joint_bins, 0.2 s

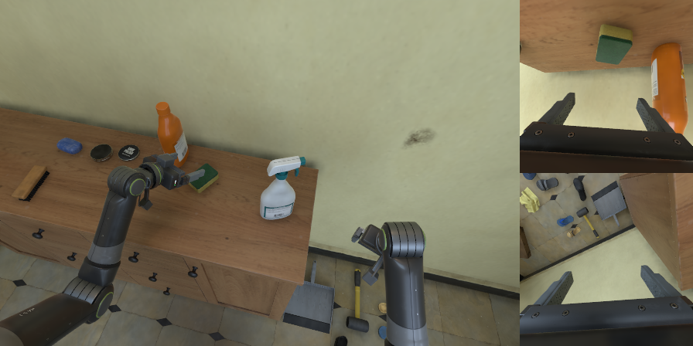R joints 26 39 103 34 -110 33, 549 -412 116, 28 -11 -95, 38 93 0, 110. L joints 29 6 100 20 -72 -10, 677 157 148, 78 -31 -55, 37 93 -1, 100. Torso joints 695. Camera 214 -156 826, 58 11 -81, 22 -97 3

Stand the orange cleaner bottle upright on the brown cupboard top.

128 128 128 128 128 128 255 130 135 129 107 127 154 231 128
